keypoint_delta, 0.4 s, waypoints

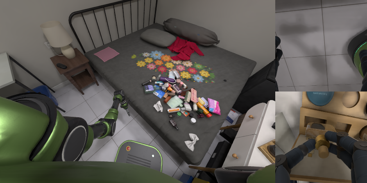R 938 549 -99, 7 100 5, -56 0 83, 14, tips 0 -16 144, 12 15 146, -12 15 146. L -130 954 426, 1 100 5, 53 3 -84, 126, tips 0 75 145, 12 -74 147, -12 -74 147. Base. Camera 947, 0 82 57, 100 0 0

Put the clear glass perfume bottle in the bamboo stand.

R511533491497499511512499489t500516494i500486495m500485494 L500500500500500500500500500 B500500500
